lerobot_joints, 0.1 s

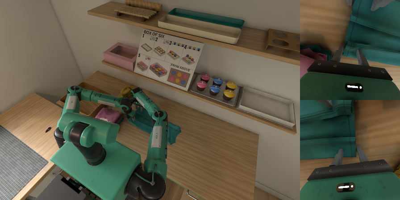R joints 81 -18 -103 41 90 -80 -120, 643 185 23, 0 -5 -100, 0 100 -5, 46. L joints 77 48 -97 115 70 -74 70, 519 192 24, 10 -5 -99, 0 -100 5, 47. Torso joints 677. Base. Camera -44 -307 1091, 58 32 -75, 49 -87 0
{"right_j1.pos": 81.3, "right_j2.pos": -17.9, "right_j3.pos": -102.7, "right_j4.pos": 41.4, "right_j5.pos": 90.1, "right_j6.pos": -79.7, "right_j7.pos": -119.6, "right_grip.pos": 42, "left_j1.pos": 77.2, "left_j2.pos": 47.5, "left_j3.pos": -97.2, "left_j4.pos": 114.6, "left_j5.pos": 70.2, "left_j6.pos": -73.9, "left_j7.pos": 70.2, "left_grip.pos": 42, "t1.pos": 676.8, "forward.pos": 0.0, "left.pos": 0.0, "turn_left.pos": 0.0}

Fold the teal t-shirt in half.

{"right_j1.pos": 80.5, "right_j2.pos": -18.1, "right_j3.pos": -102.9, "right_j4.pos": 40.8, "right_j5.pos": 89.6, "right_j6.pos": -79.1, "right_j7.pos": -119.8, "right_grip.pos": 42, "left_j1.pos": 76.5, "left_j2.pos": 47.4, "left_j3.pos": -97.5, "left_j4.pos": 114.2, "left_j5.pos": 69.5, "left_j6.pos": -73.3, "left_j7.pos": 70.2, "left_grip.pos": 42, "t1.pos": 676.8, "forward.pos": 0.0, "left.pos": -0.1, "turn_left.pos": 0.0}
